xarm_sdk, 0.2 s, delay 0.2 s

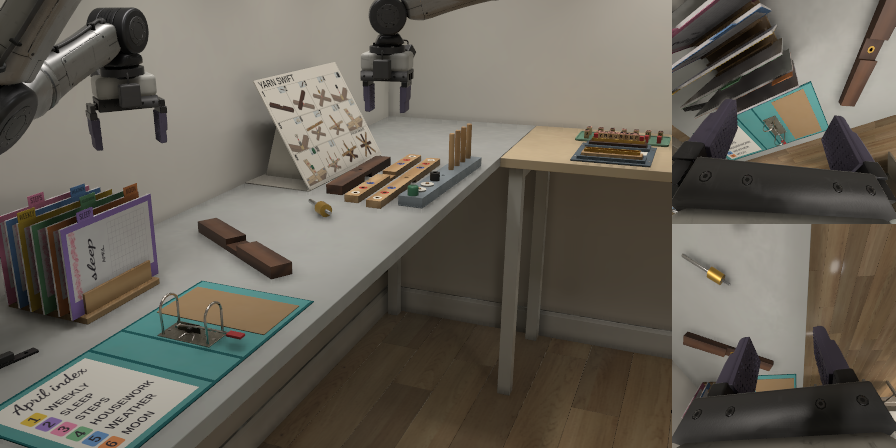R 370 -291 260, 0 0 -100, -72 -70 0, 60. L 331 230 260, 0 0 -100, 0 -100 0, 94. Base. Camera -935 488 518, 85 -43 -32, -46 -89 -2
right.set_servo_cartesian([369.9, -290.8, 260.5, 180.0, 0.1, -45.8])
right.set_gripper_position(543)
left.set_servo_cartesian([330.8, 230.3, 260.5, 179.9, 0.0, 0.0])
left.set_gripper_position(850)
base.move(0.0, 0.0, 0.0)

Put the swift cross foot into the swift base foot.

right.set_servo_cartesian([369.7, -290.3, 260.7, 180.0, 0.1, -45.8])
left.set_servo_cartesian([330.6, 230.3, 260.2, 180.0, 0.0, 0.0])
base.move(65.6, -86.5, 13.9)
